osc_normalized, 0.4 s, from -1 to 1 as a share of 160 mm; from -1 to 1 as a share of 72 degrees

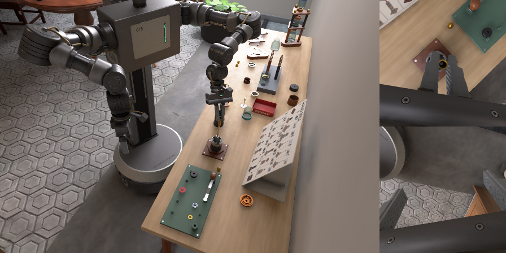R 458 -358 961, 0 0 -100, 83 -56 0, 110. L 590 46 944, 45 -21 -87, -43 -91 0, 11. Base. Camera 1163 -645 1764, -53 47 -70, 64 77 3

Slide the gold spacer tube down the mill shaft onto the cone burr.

[0.000, 0.000, 0.000, 0.000, 0.000, 0.000, -1.00, -0.004, 0.005, -0.346, 0.000, 0.000, 0.000, 0.83, 0.000, 0.000, 0.000]
